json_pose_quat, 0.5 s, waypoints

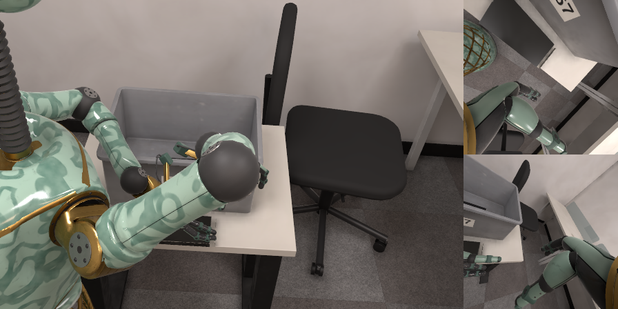R 390 -156 289, 0 0 -100, 100 0 0, 81, tips 13 -10 103, 18 89 104, 3 90 105. L 389 -93 156, 67 -74 -8, 4 -7 100, 81, tips 13 10 103, 18 -89 104, 3 -90 105. Camera -133 -598 991, 55 50 -66, 72 -69 7
{"right": {"position": [0.390, -0.156, 0.289], "rotation": [0.001, -0.707, -0.707, 0.000], "gripper": 0.081, "thumb": [0.013, -0.010, 0.103], "index": [0.018, 0.089, 0.104], "middle": [0.003, 0.090, 0.105]}, "left": {"position": [0.389, -0.093, 0.156], "rotation": [0.631, 0.689, 0.257, 0.248], "gripper": 0.081, "thumb": [0.013, 0.010, 0.103], "index": [0.018, -0.089, 0.104], "middle": [0.003, -0.090, 0.105]}}

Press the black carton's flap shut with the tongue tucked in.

{"right": {"position": [0.390, -0.155, 0.289], "rotation": [0.000, -0.707, -0.707, 0.000]}, "left": {"position": [0.380, -0.031, 0.085], "rotation": [0.499, 0.535, 0.634, 0.250]}}
